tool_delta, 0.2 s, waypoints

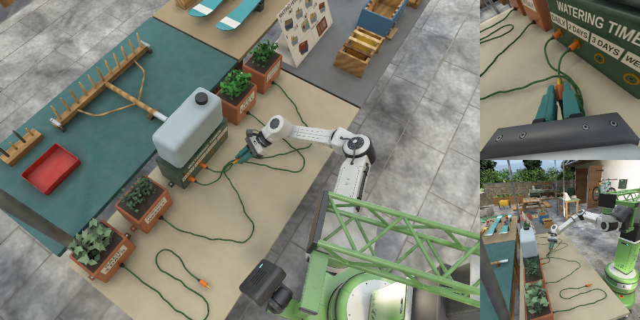R 2 1298 711, -71 63 -32, -40 1 92, 16. Base. Camera 1386, 0 88 48, 100 0 0

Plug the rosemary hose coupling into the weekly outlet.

R489532497471500522484 B500500500
